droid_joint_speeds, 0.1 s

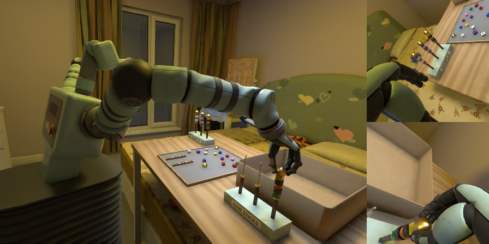R joints 69 132 -75 91 122 -51 35, 388 -684 973, -1 1 -100, 78 -63 -1, 19, tips 13 23 104, 17 54 105, 3 55 105. L joints -15 135 46 95 154 -63 6, 529 240 1078, 0 0 -100, -77 64 0, 81, tips 13 10 103, 18 -89 104, 3 -90 105. Torso joints 138. Base. Camera -140 -858 1209, 66 71 -23, 74 -67 5

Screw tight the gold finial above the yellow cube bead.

[-1.03, -0.15, 1.04, 0.07, -0.57, -1.21, 3.07, 0.96, 0.000, 0.000, 0.000, 0.000, 0.000, 0.000, 0.000, 0.000, 0.000, 0.01, 0.00, 0.00, 0.01, 0.00, 0.00, 0.00, 0.00, 0.000, 0.000, 0.000, 0.000, 0.000, 0.000, 0.000, 0.000, 0.000, 0.000, 0.000, 0.000, 0.00]
